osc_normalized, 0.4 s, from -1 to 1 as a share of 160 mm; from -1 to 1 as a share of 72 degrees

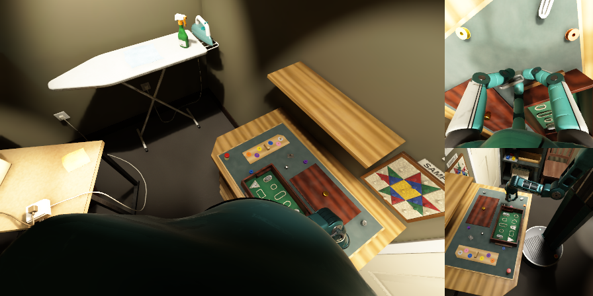R 322 -295 74, 0 0 -100, 4 100 0, 18, tips 0 -17 152, 14 8 151, -15 9 152. Base. Camera 91 28 917, 47 22 -86, 43 -90 0

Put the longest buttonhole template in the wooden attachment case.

[0.345, 0.558, 0.159, -0.004, -0.002, -0.007, 0.96, 0.000, 0.000, 0.000, 0.000, 0.000, 0.000, 0.000, 0.000, 0.000, 0.000, 0.000, 0.000]
